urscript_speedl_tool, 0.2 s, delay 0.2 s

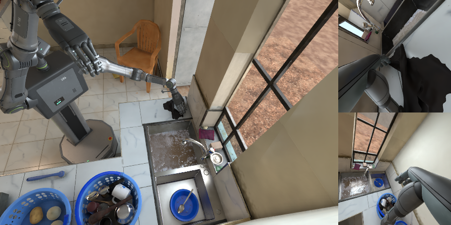R -273 444 532, 0 100 0, 84 0 -55, 114, tips 18 -13 147, 25 124 148, 5 125 149, -15 125 145, -33 123 122. L 193 1301 996, 27 96 10, -37 1 93, 114, tips 18 36 132, 25 -146 133, 5 -148 133, -15 -148 128, -35 -144 105. Camera 2103, 7 81 58, 100 -8 0

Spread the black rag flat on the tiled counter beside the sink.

speedl(in_tool([-0.001, -0.003, -0.002, 0.00, 0.00, 0.00]), a=5) # right
rq_move(0) # right
set_thumb([0.000, 0.000, 0.000]) # right
set_index([0.000, 0.000, 0.000]) # right
set_middle([0.000, 0.000, 0.000]) # right
set_ring([0.000, 0.000, 0.000]) # right
set_little([0.000, 0.000, 0.000]) # right
speedl(in_tool([0.003, -0.001, -0.046, 0.51, 0.03, 0.06]), a=5) # left
rq_move(0) # left
set_thumb([0.000, 0.000, 0.000]) # left
set_index([0.000, 0.000, 0.000]) # left
set_middle([0.000, 0.000, 0.000]) # left
set_ring([0.000, 0.000, 0.000]) # left
set_little([0.000, 0.000, 0.000]) # left
